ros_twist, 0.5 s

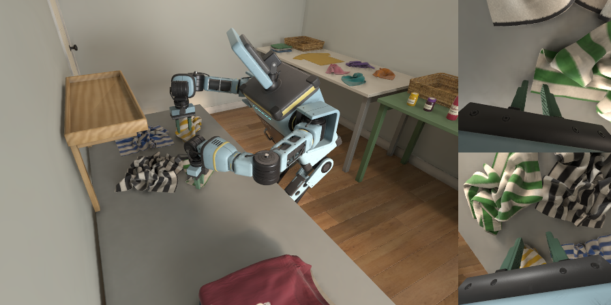R 533 -133 957, 0 -1 -100, 100 -1 0, 45. L 552 128 816, -4 -4 -100, -72 -70 5, 26. Base. Camera 817 1029 1611, -34 -76 -56, -91 41 0

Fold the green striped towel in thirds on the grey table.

right_twist: {linear: {x: 0.000, y: 0.000, z: 0.000}, angular: {x: 0.00, y: 0.00, z: 0.00}}
right_gripper: {position: 0.045}
left_twist: {linear: {x: -0.008, y: -0.007, z: 0.000}, angular: {x: 0.00, y: 0.00, z: 0.00}}
left_gripper: {position: 0.010}
cmd_vel: {linear: {x: 0.000, y: 0.000}, angular: {z: 0.000}}
